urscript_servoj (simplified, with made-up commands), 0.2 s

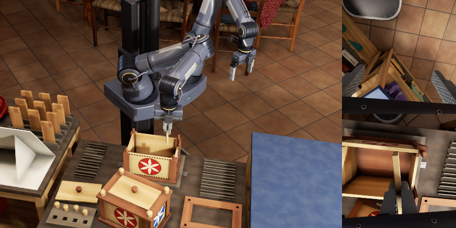R joints -52 83 -110 114 -114 -87 152, 394 -252 221, 0 -1 -100, 61 79 -1, 7. L joints -6 1 -1 120 -22 63 16, 332 241 281, 0 0 -100, 0 100 0, 110. Torso joints 478. Base. Camera 1396 -1118 1350, -59 52 -62, 63 77 4
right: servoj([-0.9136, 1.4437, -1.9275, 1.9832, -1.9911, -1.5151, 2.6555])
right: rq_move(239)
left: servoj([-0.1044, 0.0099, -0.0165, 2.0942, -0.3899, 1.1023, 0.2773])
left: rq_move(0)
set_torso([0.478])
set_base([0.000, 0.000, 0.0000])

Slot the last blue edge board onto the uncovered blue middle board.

right: servoj([-0.8910, 1.4971, -1.8881, 1.8859, -1.9228, -1.5437, 2.9091])
right: rq_move(255)
left: servoj([-0.1051, 0.0077, -0.0158, 2.0919, -0.3883, 1.1070, 0.2763])
set_torso([0.476])
set_base([0.000, 0.000, 0.0002])
